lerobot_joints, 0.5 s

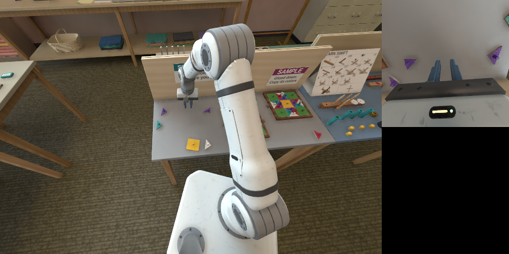R joints -35 43 95 0 42 19, 532 327 79, 0 -1 -100, -27 96 -1, 22. Torso joints 539. Base. Camera -9 168 736, 52 14 -84, 25 -97 0
{"j1.pos": -34.8, "j2.pos": 43.2, "j3.pos": 95.3, "j4.pos": -0.5, "j5.pos": 41.6, "j6.pos": 19.3, "grip.pos": 20, "t1.pos": 539.2, "forward.pos": 0.0, "left.pos": 0.0, "turn_left.pos": 0.0}

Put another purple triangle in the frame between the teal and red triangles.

{"j1.pos": -44.8, "j2.pos": 51.0, "j3.pos": 80.0, "j4.pos": 0.0, "j5.pos": 48.9, "j6.pos": 29.1, "grip.pos": 20, "t1.pos": 539.1, "forward.pos": 0.0, "left.pos": 0.0, "turn_left.pos": 0.0}
